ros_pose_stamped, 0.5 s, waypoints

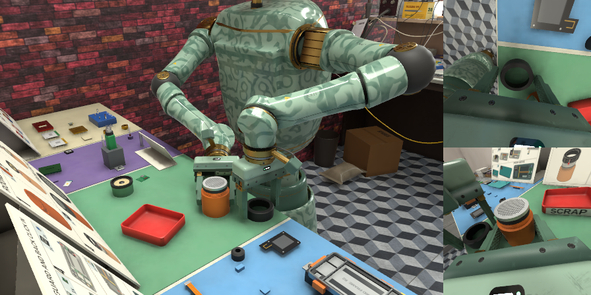R 498 287 31, 62 73 -27, 76 -65 -1, 63. L 434 362 20, 0 0 -100, 99 -12 0, 76. Base. Camera 902 844 478, -55 -72 -42, -78 62 -3
right_pose: {position: {x: 0.4981, y: 0.2870, z: 0.0310}, orientation: {x: -0.725, y: -0.334, z: -0.546, w: 0.255}}
right_gripper: {position: 0.0632}
left_pose: {position: {x: 0.4337, y: 0.3623, z: 0.0204}, orientation: {x: -0.750, y: -0.662, z: -0.001, w: 0.001}}
left_gripper: {position: 0.0757}
base: {forward: 0.0000, left: 0.0000, turn_left: 0.000}

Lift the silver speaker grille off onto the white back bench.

right_pose: {position: {x: 0.4984, y: 0.2871, z: 0.0305}, orientation: {x: -0.724, y: -0.333, z: -0.547, w: 0.256}}
right_gripper: {position: 0.0535}
left_pose: {position: {x: 0.4414, y: 0.3537, z: 0.0890}, orientation: {x: -0.750, y: -0.662, z: -0.001, w: 0.001}}
base: {forward: 0.0001, left: 0.0000, turn_left: 0.000}
